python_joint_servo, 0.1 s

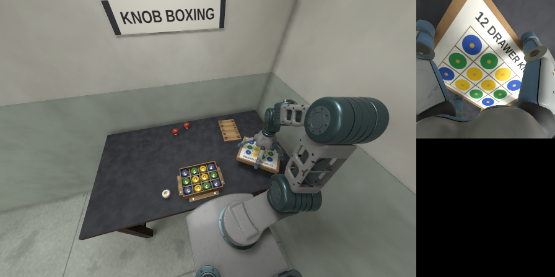R joints 84 -66 5 131 2 44 -68, 338 -261 98, -2 -2 -100, 66 75 -3, 160, tips 0 -114 144, 94 0 157, 0 115 143, -91 0 158. Torso joints 574. Base. Camera 13 140 741, 61 -19 -77, -30 -95 0
arm.servo_j([1.472, -1.159, 0.091, 2.294, 0.040, 0.771, -1.195])
arm.gripper.move(0.160)
arm.move_thumb(0.000, -0.114, 0.144)
arm.move_index(0.094, 0.000, 0.157)
arm.move_middle(0.000, 0.115, 0.143)
arm.move_ring(-0.091, 0.000, 0.158)
torso.move(0.574)
base.move(0.000, 0.000, 0.000)

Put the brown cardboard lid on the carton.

arm.servo_j([1.437, -1.205, 0.079, 2.308, 0.040, 0.782, -0.949])
arm.move_thumb(0.000, -0.109, 0.148)
arm.move_index(0.082, 0.000, 0.161)
arm.move_middle(0.000, 0.106, 0.149)
arm.move_ring(-0.080, 0.000, 0.162)
